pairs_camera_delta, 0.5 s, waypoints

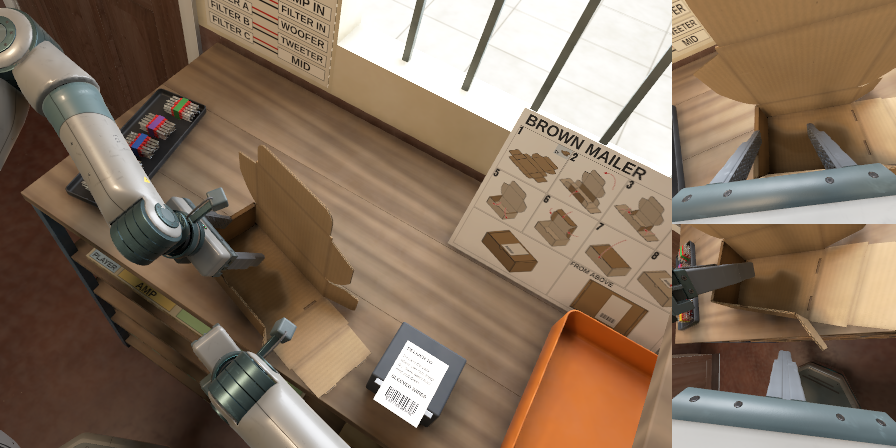R -185 214 861, -31 8 95, 58 81 13, 0. L -172 30 943, 31 8 95, 66 70 -27, 84. Base. Camera 888, 10 -55 -83

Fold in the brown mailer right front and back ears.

R: position x=+4 y=-3 z=+3 rotation rx=-0.2 ry=-0.1 rz=+0.2 grip=+1 | L: position x=+2 y=-1 z=+4 rotation rx=-1.3 ry=-0.2 rz=+0.3 grip=-1 | base forward=+1 left=+0 turn_left=+0.0
